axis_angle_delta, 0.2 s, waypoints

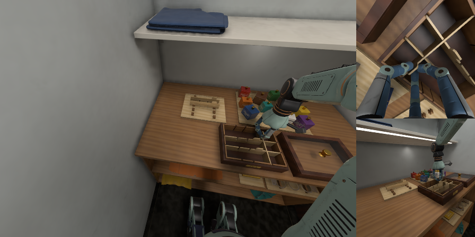R 431 -140 61, -9 -4 -99, -29 96 -2, 8, tips 0 -14 147, 6 8 145, -11 4 145. Base. Camera 64 222 565, 62 10 -78, 16 -99 0

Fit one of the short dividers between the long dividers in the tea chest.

position: 0.0 0.0 0.5; gripper: 2.7; thumb: 0.0 -0.6 0.0; index: 1.3 0.3 0.1; middle: -0.7 0.6 0.1
base: 0.0 0.0 0.0
